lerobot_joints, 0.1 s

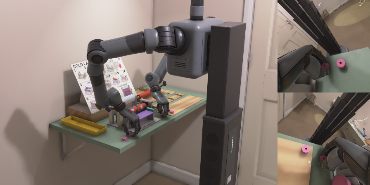R joints 70 51 -125 85 -44 51 38, 339 -188 13, 0 0 -100, -90 43 0, 17, tips 17 30 123, 25 62 124, 6 64 124, -14 43 56. L joints 71 47 -126 88 -45 47 44, 323 145 14, 0 0 -100, 91 42 0, 17, tips 17 -29 123, 25 -63 125, 6 -61 125, -14 -42 57. Torso joints 757. Base. Camera -740 1518 799, 56 -77 -31, -80 -59 0
{"right_j1.pos": 70.3, "right_j2.pos": 51.3, "right_j3.pos": -125.3, "right_j4.pos": 84.9, "right_j5.pos": -44.0, "right_j6.pos": 51.0, "right_j7.pos": 37.9, "right_grip.pos": 17, "right_thumb_x.pos": 16.6, "right_thumb_y.pos": 30.1, "right_thumb_z.pos": 123.5, "right_index_x.pos": 24.9, "right_index_y.pos": 62.4, "right_index_z.pos": 124.1, "right_middle_x.pos": 5.6, "right_middle_y.pos": 64.1, "right_middle_z.pos": 124.5, "right_ring_x.pos": -13.5, "right_ring_y.pos": 42.5, "right_ring_z.pos": 56.3, "left_j1.pos": 71.4, "left_j2.pos": 46.8, "left_j3.pos": -125.5, "left_j4.pos": 87.6, "left_j5.pos": -44.7, "left_j6.pos": 47.4, "left_j7.pos": 43.8, "left_grip.pos": 18, "left_thumb_x.pos": 16.8, "left_thumb_y.pos": -28.5, "left_thumb_z.pos": 123.1, "left_index_x.pos": 25.0, "left_index_y.pos": -63.5, "left_index_z.pos": 124.7, "left_middle_x.pos": 5.6, "left_middle_y.pos": -61.0, "left_middle_z.pos": 124.5, "left_ring_x.pos": -13.5, "left_ring_y.pos": -42.5, "left_ring_z.pos": 56.6, "t1.pos": 757.1, "forward.pos": 0.0, "left.pos": 0.0, "turn_left.pos": 0.0}

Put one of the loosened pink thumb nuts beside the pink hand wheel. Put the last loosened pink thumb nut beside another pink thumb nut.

{"right_j1.pos": 70.3, "right_j2.pos": 51.1, "right_j3.pos": -125.3, "right_j4.pos": 84.8, "right_j5.pos": -44.1, "right_j6.pos": 51.2, "right_j7.pos": 37.7, "right_grip.pos": 19, "right_thumb_x.pos": 17.1, "right_thumb_y.pos": 29.0, "right_thumb_z.pos": 123.5, "right_index_x.pos": 24.9, "right_index_y.pos": 64.0, "right_index_z.pos": 124.1, "right_middle_x.pos": 5.6, "right_middle_y.pos": 65.1, "right_middle_z.pos": 124.5, "right_ring_x.pos": -13.4, "right_ring_y.pos": 42.4, "right_ring_z.pos": 56.5, "left_j1.pos": 71.3, "left_j2.pos": 46.9, "left_j3.pos": -125.5, "left_j4.pos": 87.6, "left_j5.pos": -44.5, "left_j6.pos": 47.3, "left_j7.pos": 43.9, "left_grip.pos": 20, "left_thumb_x.pos": 16.8, "left_thumb_y.pos": -27.3, "left_thumb_z.pos": 123.2, "left_index_x.pos": 25.0, "left_index_y.pos": -64.9, "left_index_z.pos": 124.8, "left_middle_x.pos": 5.6, "left_middle_y.pos": -62.5, "left_middle_z.pos": 124.5, "left_ring_x.pos": -13.3, "left_ring_y.pos": -41.6, "left_ring_z.pos": 57.1, "t1.pos": 757.1, "forward.pos": -0.1, "left.pos": 0.0, "turn_left.pos": 0.0}
